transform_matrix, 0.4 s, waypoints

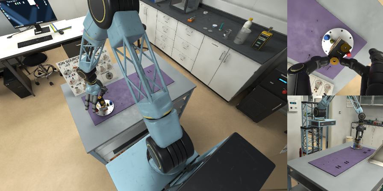R 658 88 125, -1 0 -100, -51 86 0, 26, tips 0 -27 158, 30 108 170, 0 23 159, -30 110 168. Base. Camera 0 160 913, 49 -36 -80, -59 -81 0
matrix: -0.862 -0.507 -0.006 0.658 -0.507 0.862 -0.004 0.088 0.007 -0.001 -1.000 0.125; gripper: 0.026; thumb: 0.000 -0.027 0.158; index: 0.030 0.108 0.170; middle: 0.000 0.023 0.159; ring: -0.030 0.110 0.168
base: 0.000 0.000 0.000

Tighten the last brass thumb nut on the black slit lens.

matrix: -0.566 -0.824 0.000 0.658 -0.824 0.566 -0.001 0.088 0.001 -0.001 -1.000 0.125; gripper: 0.021; thumb: 0.000 -0.024 0.158; index: 0.030 0.125 0.157; middle: 0.000 0.021 0.159; ring: -0.030 0.125 0.157
